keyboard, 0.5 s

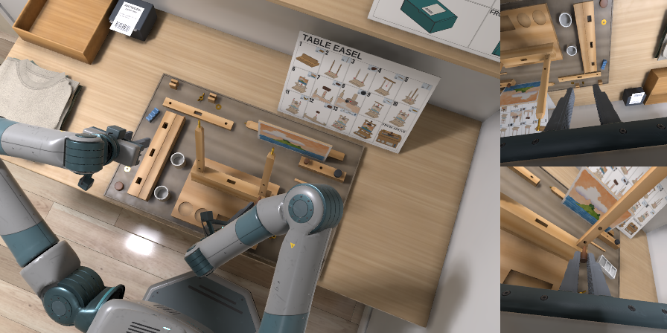R 12 1326 263, 51 61 61, 85 -49 -22, 14. L -287 1119 398, 17 88 43, -93 0 37, 38. Camera 1455, 0 96 28, 100 0 0

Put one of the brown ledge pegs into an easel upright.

R> d6 f3 w11 x14
